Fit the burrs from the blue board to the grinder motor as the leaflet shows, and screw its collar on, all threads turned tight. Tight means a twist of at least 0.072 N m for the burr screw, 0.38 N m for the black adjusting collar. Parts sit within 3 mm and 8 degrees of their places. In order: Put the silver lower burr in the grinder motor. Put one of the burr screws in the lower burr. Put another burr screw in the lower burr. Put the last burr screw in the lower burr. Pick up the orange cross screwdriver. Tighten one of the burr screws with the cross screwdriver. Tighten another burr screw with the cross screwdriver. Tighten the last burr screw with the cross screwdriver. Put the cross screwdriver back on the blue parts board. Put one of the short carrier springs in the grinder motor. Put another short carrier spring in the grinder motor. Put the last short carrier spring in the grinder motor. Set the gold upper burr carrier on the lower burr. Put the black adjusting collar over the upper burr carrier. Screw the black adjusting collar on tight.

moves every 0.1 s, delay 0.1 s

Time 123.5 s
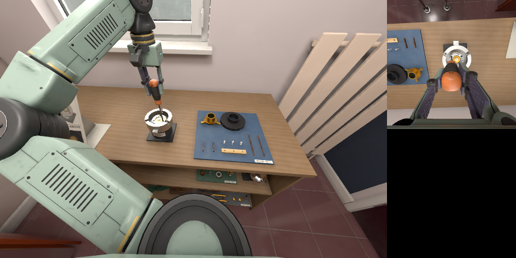C547 R465563361500600500401500513031e427541288

R499496501500496500500
R500495500500475501500
R500497499500453501500
R499499499501444500500e505479486
R499500500501442500500
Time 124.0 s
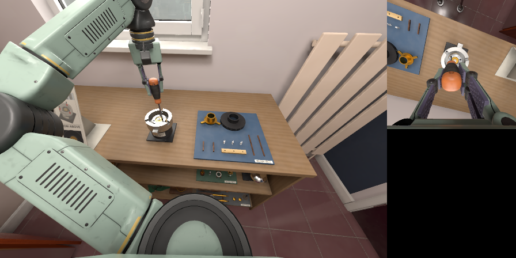C547 R465562361500600500406499467031e428537287

R499500499501440500500e503490493
R499500499500441500500e498502499
R499500499500441499500e499500499
R500499499500440500500e500500499
R501499499500441500500e499502500
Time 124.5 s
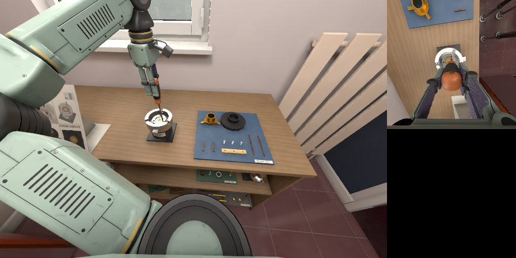C547 R464562360500600500489500401031e429532283

R501500499501441500500e499500499
R500500499500441500500e499500499
R500500499500440500500e500500500
R501500500500440500500e500501500
R501500500500440500500e500501500
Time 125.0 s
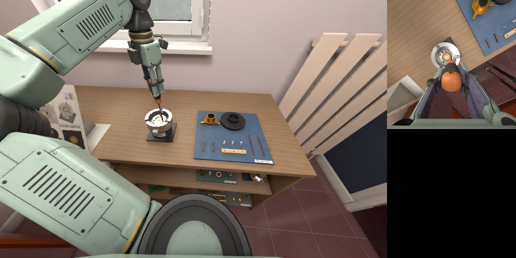C547 R465562360500600500585500447031e429532283

R501499500500442500500e500500500
R501500500500441500500e500501501
R501500500500441500500e500500500
R501500500500439500500e501497499
R501500501500440500500e501499500
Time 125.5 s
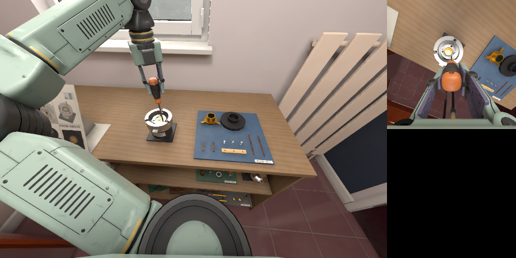C547 R465562360501600500585500552031e429532283

R501500501500440500500e500500501
R500500501500440500500e500500501
R500500501500444501500e501498500
R500503500500465501500
R500505500500490500500e498504500
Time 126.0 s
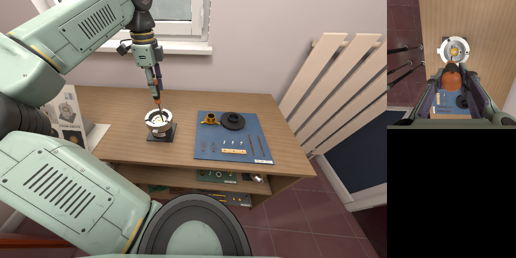C547 R465563360500600500498500600031e429531283

R500504500500522500500e494514505
R500502500500547500500
R500502499500559500500
R499502499500560499500e496514506
R499502499499561499500e498508503
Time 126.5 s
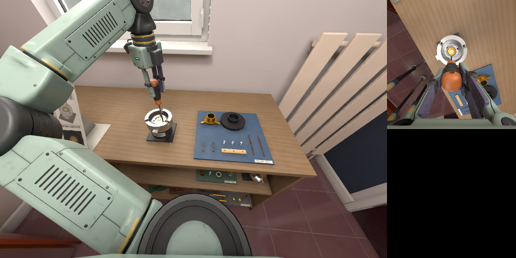C547 R465564360500600501558500582031e427538286

R499502500499560500500e499501500
R499502500499560500500e499501500
R499502500499560500500e500500499
R499502500499560500500e500500499
R499502500499561500500e500500500
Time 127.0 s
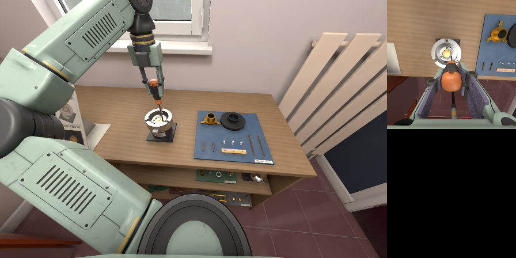C547 R465563360500600500599500484031e427539287

R498502500499560500500e500499499
R498502500499561500500e499503501
R498502501499561500500e500500500
R499502501499561501500e501499501
R499502501500560501500e501498500
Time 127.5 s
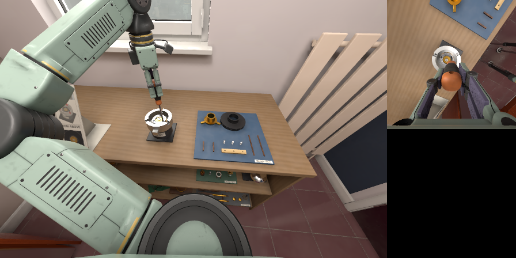C547 R464564360501600500529500404031e426539287

R500502501500561501500e500502502
R499502501500560501500e500502502
R500502501500559501500e500500500
R500502501500560500500e500500501
R500502501500561501500e501497499
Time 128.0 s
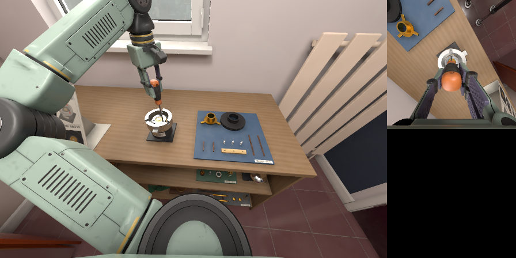C547 R465564360500600500426500432031e427539287

R500502501500560501500e500502502
R500502501500556500500
R500502501500537500500
hold
hold
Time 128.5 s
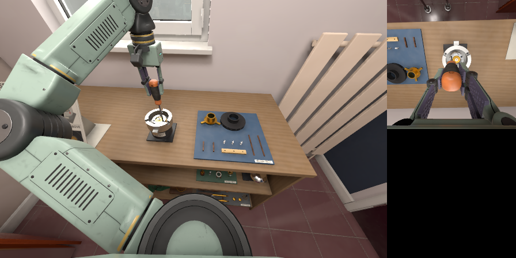C547 R465564361500600500401500513031e426542289

hold
R499498501
R500495500500496500500
R500495500501476501500
R499498500501453501500e503482488
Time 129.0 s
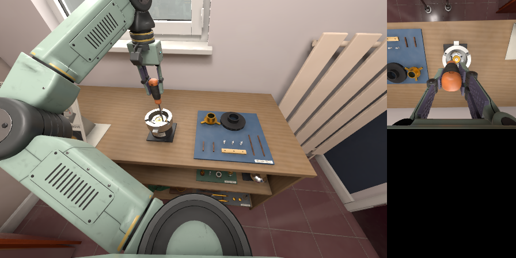C547 R465562361500600500400500506031e427541289

R499500500500443500500
R499499499500442499500
R499499499501440500500
R499499499501440500500e503490493
R500500499500440500500e499501499
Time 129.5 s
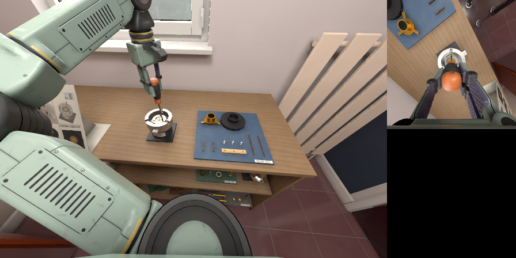C547 R464562360499600500446500416031e429532283

R500500499500440499500e499503501
R500500499500441500500e499501500
R500499499500440500500e498503501
R501500499500440500500e500499499
R501501499500441500500e500500499
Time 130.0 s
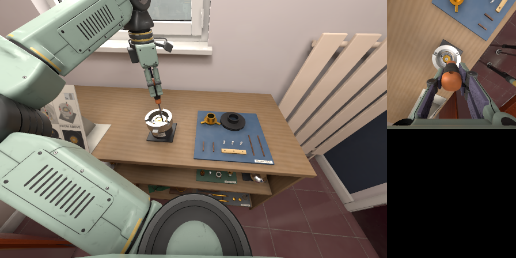C547 R464562360500600500552500415031e429532283

R501500499500440500500e500499499
R501499500500441500500e501498499
R501500500500441500500e500501501
R501500500500440500500e500500500
R501500500500441500500e501499500
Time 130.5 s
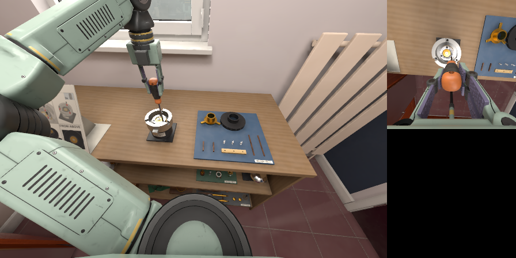C547 R465562360501600500600499510031e429532283

R501499500500440501500e500502502
R501499501500440501500e501499501
R500500501500440500500e501498500
R500500501500440500500e499503501
R500500501501445500500e500500500
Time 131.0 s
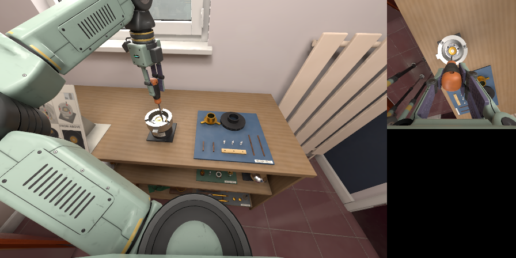C547 R465562360500600500534500594031e429531283

R500503501500466500500
R500505500500492500500
R500504500500520500500
R500502499500543500500
R500502499500554500500e495514507
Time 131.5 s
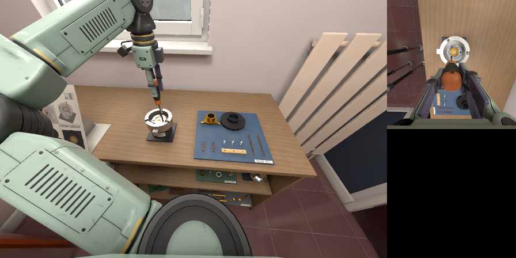C547 R465564360500600500515500599031e429533283

R499502499500554499500
R499502499499555499500
R499502500499556500500e498507503
R499502500499554500500e500500500
R499502499500555500500e499500499
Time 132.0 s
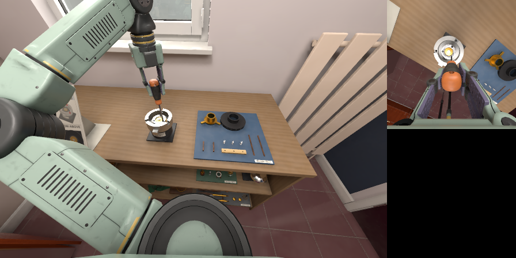C547 R465564360500600500592500539031e427539287

R499502500499555500500e500499498
R498502500499555500500e500500500
R499502500499555500500e500500500
R499502500499554500500e500501501
R499502500499555500500e500501501
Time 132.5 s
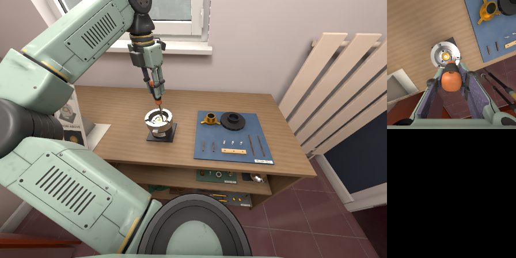C547 R465564360500600500582500443031e426539286

R499502501499556500500e500502502
R499502501499555500500e500501501
R499502501499554500500e500502501
R499502501500555501500e500500500
R499502501500555501500e500501501
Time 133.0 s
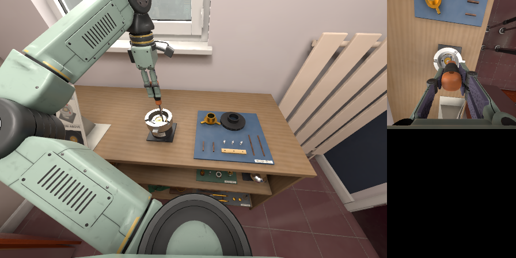C547 R465564360500600500493500400031e427539287

R499502501500554501500e500500500
R500502501500555500500e500501501
R500502501500556501500e500499500
R500502501500552501500e500500500
R500502501500533500500
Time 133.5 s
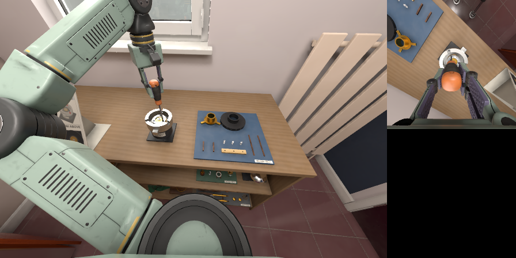C547 R465564360500600500412500452031e427539287

R500502501500513500500
hold
hold
R499498500500492500500
R499495500500479500500
